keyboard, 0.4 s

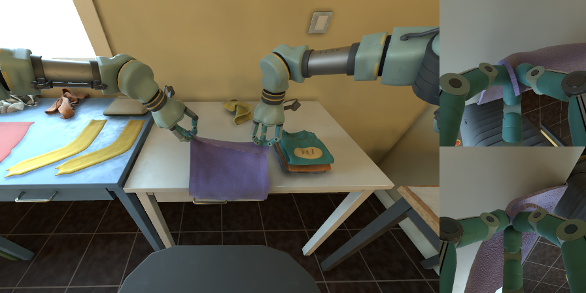R 143 373 445, 0 100 1, -17 1 -98, 3, tips 0 -12 145, 7 4 144, -7 4 144. L -94 349 455, 44 86 25, 75 -50 43, 3, tips 0 11 145, 7 -5 145, -8 -5 145. Base. Head 0 41. Camera 1305, 0 66 75, 100 0 0

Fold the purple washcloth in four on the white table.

R> f17 w18 x3 L> f20 w20 x3
